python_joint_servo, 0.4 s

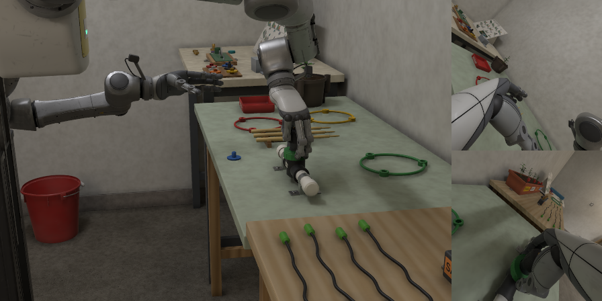R joints 85 19 -101 69 -100 96 -24, 589 -63 77, 0 0 -100, 4 -100 0, 48, tips 13 18 134, 26 81 135, 7 83 135, -11 47 60. L joints -35 5 -2 128 -131 9 -137, 429 197 191, 78 -62 -7, -62 -78 -3, 104, tips 9 10 133, 25 -112 135, 7 -113 135, -11 -113 131. Torso joints 769. Camera 149 -1342 500, 20 93 -30, 98 -21 -2
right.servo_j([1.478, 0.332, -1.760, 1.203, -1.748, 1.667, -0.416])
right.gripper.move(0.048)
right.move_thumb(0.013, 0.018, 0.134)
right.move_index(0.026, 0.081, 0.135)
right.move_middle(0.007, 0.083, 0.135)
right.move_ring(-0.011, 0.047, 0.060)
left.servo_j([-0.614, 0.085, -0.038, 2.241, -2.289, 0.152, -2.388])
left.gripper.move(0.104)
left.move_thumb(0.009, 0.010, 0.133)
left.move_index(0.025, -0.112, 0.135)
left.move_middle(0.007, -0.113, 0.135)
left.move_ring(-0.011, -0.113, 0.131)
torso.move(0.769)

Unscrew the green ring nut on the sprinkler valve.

right.servo_j([1.585, 0.459, -1.893, 1.611, -2.109, 1.334, -0.836])
right.gripper.move(0.033)
right.move_thumb(0.019, 0.072, 0.111)
right.move_index(0.023, 0.053, 0.127)
right.move_middle(0.005, 0.055, 0.125)
left.servo_j([-0.614, 0.084, -0.038, 2.241, -2.290, 0.154, -2.389])
